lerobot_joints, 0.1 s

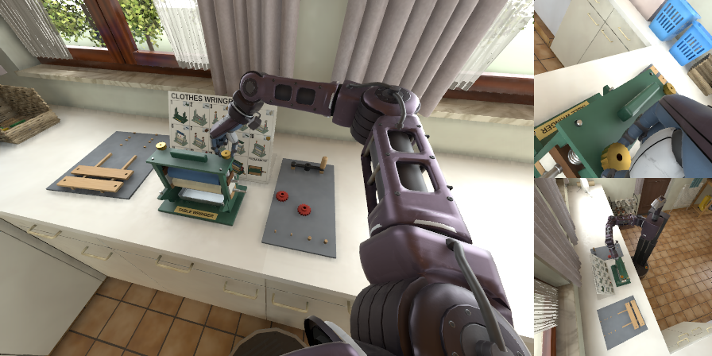R joints 102 45 -101 83 118 -57 -33, 561 -140 211, -1 -1 -100, 43 90 -1, 11, tips 13 23 104, 13 56 105, 6 37 53, -8 36 47, -18 35 43. Torso joints 772. Base. Head -28 46. Camera 124 -40 560, 61 -32 -72, -47 -88 0
{"j1.pos": 101.9, "j2.pos": 45.5, "j3.pos": -100.8, "j4.pos": 83.0, "j5.pos": 117.6, "j6.pos": -57.2, "j7.pos": -33.3, "grip.pos": 14, "thumb_x.pos": 12.6, "thumb_y.pos": 23.5, "thumb_z.pos": 104.1, "index_x.pos": 12.8, "index_y.pos": 56.5, "index_z.pos": 105.1, "middle_x.pos": 5.6, "middle_y.pos": 37.5, "middle_z.pos": 52.8, "ring_x.pos": -8.3, "ring_y.pos": 35.7, "ring_z.pos": 47.2, "little_x.pos": -18.3, "little_y.pos": 34.8, "little_z.pos": 42.7, "t1.pos": 772.2, "forward.pos": 0.0, "left.pos": 0.0, "turn_left.pos": 0.0, "pan.pos": -27.9, "tilt.pos": 46.0}

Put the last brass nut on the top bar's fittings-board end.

{"j1.pos": 109.4, "j2.pos": 47.6, "j3.pos": -110.2, "j4.pos": 95.9, "j5.pos": 97.1, "j6.pos": -46.5, "j7.pos": 8.3, "grip.pos": 0, "thumb_x.pos": 14.3, "thumb_y.pos": 40.5, "thumb_z.pos": 98.3, "index_x.pos": 15.5, "index_y.pos": 39.7, "index_z.pos": 100.0, "middle_x.pos": 5.6, "middle_y.pos": 37.5, "middle_z.pos": 52.8, "ring_x.pos": -8.4, "ring_y.pos": 35.9, "ring_z.pos": 47.0, "little_x.pos": -18.0, "little_y.pos": 34.8, "little_z.pos": 42.7, "t1.pos": 772.2, "forward.pos": 0.0, "left.pos": 0.0, "turn_left.pos": 0.0, "pan.pos": -27.9, "tilt.pos": 46.0}
